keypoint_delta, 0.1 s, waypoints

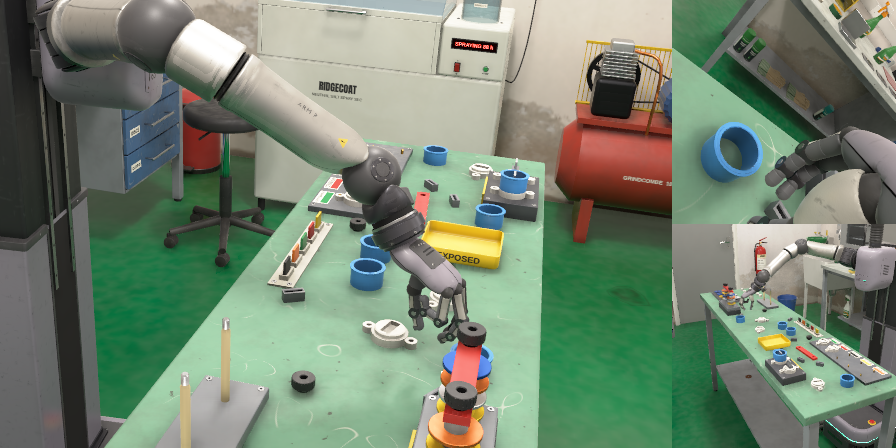R 151 507 864, 0 100 0, 83 0 -55, 23, tips 12 22 105, 20 57 105, 5 57 105, -8 34 55. Base. Camera 576, 3 40 92, 100 -6 0

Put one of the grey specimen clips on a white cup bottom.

R506500437509499503492499496t500500500i500500500m500499499r500500500 B500500500
